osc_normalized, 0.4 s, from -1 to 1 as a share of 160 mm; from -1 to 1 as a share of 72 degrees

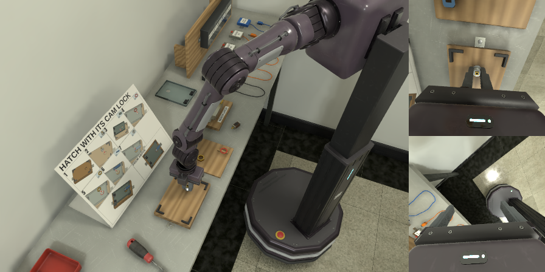R 375 -398 1038, 0 0 -100, -100 0 0, 110. L 119 608 894, 0 -1 -100, -85 -52 0, 15. Base. Camera -464 971 2025, 51 -38 -78, -60 -80 1

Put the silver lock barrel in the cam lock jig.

[0.001, -0.002, -0.001, 0.000, 0.000, 0.000, -1.00, 0.001, -0.005, -0.013, 0.001, 0.002, 0.000, 0.49, 0.000, 0.000, 0.000]
